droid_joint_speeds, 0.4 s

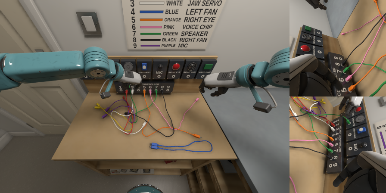R joints 113 75 -94 129 75 -56 -4, 490 -271 195, 34 -24 -91, 57 82 0, 12, tips 15 28 124, 16 66 125, 6 43 74. L joints 108 37 -96 110 67 -49 2, 554 60 166, 42 12 -90, -29 96 -1, 11, tips 15 -28 124, 16 -66 125, 6 -43 74. Torso joints 238. Base. Head 0 46. Camera 177 0 493, 70 0 -72, 0 -100 0

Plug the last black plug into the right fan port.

[0.00, 0.00, 0.00, 0.00, 0.00, 0.00, 0.00, 0.88, 0.000, 0.000, 0.000, 0.000, 0.000, 0.000, 0.000, 0.000, 0.000, -0.08, 0.37, -0.07, 0.22, -0.05, 0.04, 0.09, 0.89, 0.000, 0.000, 0.000, 0.000, 0.000, 0.000, 0.000, 0.000, 0.000, -0.001, 0.000, 0.000, 0.000, 0.00, 0.00]
